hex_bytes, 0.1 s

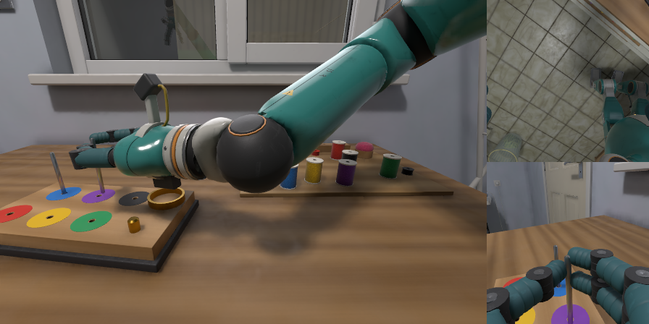R -203 83 286, -91 9 40, 40 -1 92, 0, tips 0 -9 145, 12 8 146, -12 8 146. L -467 -288 -78, 0 100 0, 83 0 56, 126, tips 0 75 145, 12 -74 147, -12 -74 147. Base. Head -34 20. Camera 192, 0 34 94, 100 0 0

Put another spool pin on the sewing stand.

7FC7FF826800800800FEF800800800800800800800800800800800800800800800000800800800800800800800800800800800800800800
